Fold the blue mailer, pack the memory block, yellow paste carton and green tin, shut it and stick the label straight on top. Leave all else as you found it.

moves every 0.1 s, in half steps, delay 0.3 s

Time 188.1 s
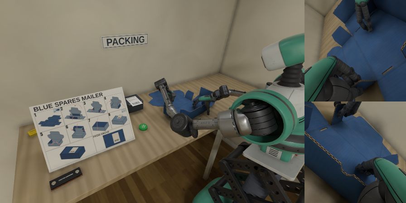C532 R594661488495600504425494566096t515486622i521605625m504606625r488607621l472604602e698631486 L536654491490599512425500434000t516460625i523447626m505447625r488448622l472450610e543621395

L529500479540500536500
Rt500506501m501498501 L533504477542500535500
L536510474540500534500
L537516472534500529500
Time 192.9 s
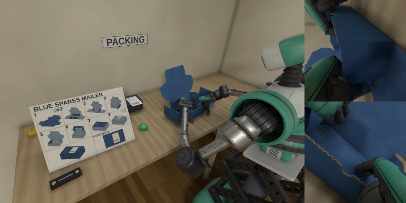C532 R594662488495600504424494565096t515486622i521605625m504606625r488607621l472604602e698631487 L549655479450566556425500434000t516460625i518448625m504447625r487448621l472449609e546636357

hold
hold
hold
Lt506473488i495516492l500502499
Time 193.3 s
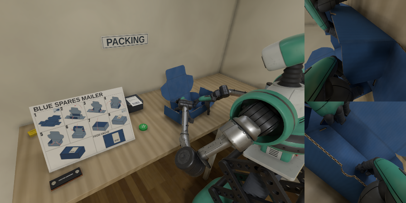C532 R594661488496600504424494565096t515487622i521605625m504606625r488607621l472604602e698631487 L549654479450566556425500434000t518460625i523448626m504447625r487448621l474448609e546636357

hold
hold
hold
Lt505473488i496517492l501502499
hold
hold
Rm499500501
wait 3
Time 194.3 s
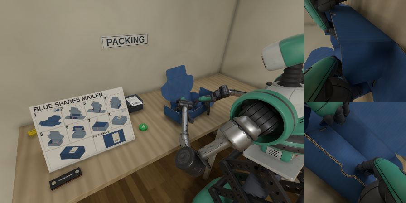C532 R594661488496600504424494565096t515487622i521605625m504607625r488607621l472604602e698631487 L549655479450566556425500434000t517460625i521448626m504447625r487448621l473448609e546636357

Rm499500502 Lt505473488l501501500
hold
hold
hold
hold
hold
Lt504474488l502502499
Rt503505501
hold
hold
hold
hold
hold
Lt503474489l500501499
Rm499499501
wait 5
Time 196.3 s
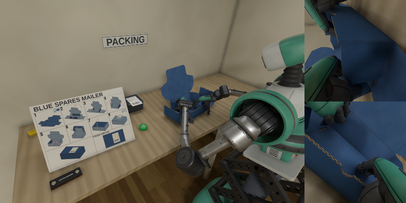C532 R594662488496600504424494565096t515487622i521605625m504607625r488607621l472604602e698631487 L549655479450566556425500433000t516460625i521448626m504447625r487448621l472448609e546636357

L501516502500500500500
L502520499
L501522497503498501500
L501524497
L501526496500498500500
Rm500499502 L499526496500498500500
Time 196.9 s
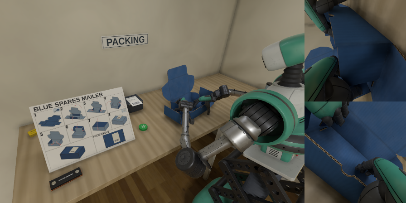C532 R594662488496600504424494565096t515487622i521605625m504607625r488607621l472604602e698631487 L550655479449565557425500433000t515460625i521448626m504447625r487448621l472448609e546636356

L499526496500498500500
L499526498500498500500
hold
L498522501497498499500
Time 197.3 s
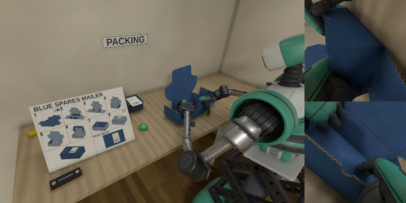C532 R594661488496600504424494565096t515487622i521605625m504607625r488607621l472604602e698631487 L551657477447562558426500432000t514460625i521448626m504447625r487447621l473448609e548637353

hold
Rm499498502
hold
Lt506474489l500501500
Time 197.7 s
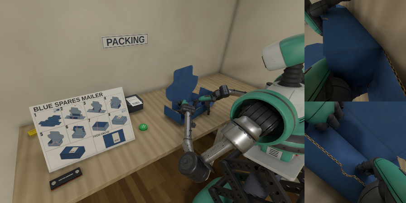C532 R594661488496600504424494565096t515487622i521605625m504607625r488607621l472604602e698631487 L551657477446561558427500432000t514460625i521448626m504447625r487447621l473447609e549638352

hold
hold
hold
Rt502505501m499498502
hold
Lt507474489i499518491l499501500
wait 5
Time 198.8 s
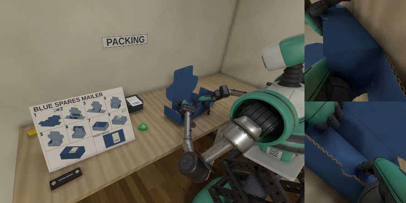C532 R594661488496600504424494565096t515487622i521605625m504607625r488607621l472604602e698631487 L551658477446562558427500432000t514460625i519448625m504446625r487447621l472447609e549638352

hold
hold
hold
hold
Lt509474489i501519491r501502499l499502500
hold
hold
Ll500503499
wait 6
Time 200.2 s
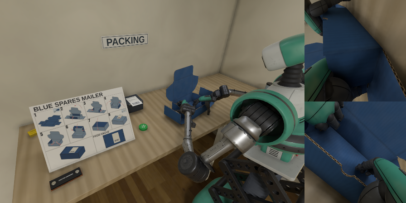C532 R594661488496600504424494565096t515487622i521605625m504607625r488607621l472604602e698631487 L551658477446562557427500432000t514460625i520448625m504446625r488447621l471448609e549638352

Rm499497501 Li499518492r500501500l501503499
hold
hold
Rm499497502 Li497516492m499502499
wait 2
Li501518492m500501500r500502499
